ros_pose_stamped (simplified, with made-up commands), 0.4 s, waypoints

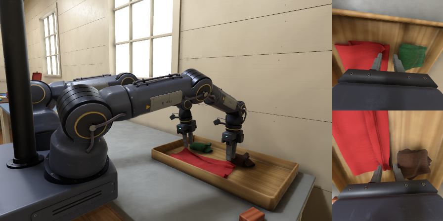R 681 -295 859, 0 0 -100, 100 0 0, 32. L 679 -58 858, 15 -7 -99, 99 0 15, 32. Base. Camera -134 -660 1208, 71 68 -17, 69 -72 3
right_pose: {position: {x: 0.6809, y: -0.2953, z: 0.8588}, orientation: {x: -0.708, y: -0.706, z: 0.000, w: 0.001}}
right_gripper: {position: 0.0316}
left_pose: {position: {x: 0.6790, y: -0.0575, z: 0.8581}, orientation: {x: 0.705, y: 0.704, z: 0.028, w: 0.080}}
left_gripper: {position: 0.0316}
base: {forward: 0.0000, left: 0.0000, turn_left: 0.000}

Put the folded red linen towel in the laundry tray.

right_pose: {position: {x: 0.6766, y: -0.2966, z: 0.8888}, orientation: {x: -0.708, y: -0.706, z: 0.000, w: 0.000}}
left_pose: {position: {x: 0.6762, y: -0.0575, z: 0.8901}, orientation: {x: 0.706, y: 0.704, z: 0.023, w: 0.069}}
base: {forward: 0.0001, left: -0.0004, turn_left: 0.000}
